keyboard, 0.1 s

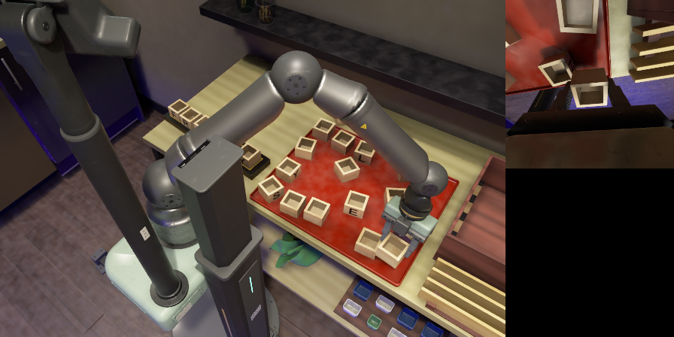R 296 916 503, -14 98 -15, 72 -1 -69, 57. Base. Camera 1795, -5 76 64, 100 7 0

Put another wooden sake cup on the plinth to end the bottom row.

> a15 r7 w15 q3 x5
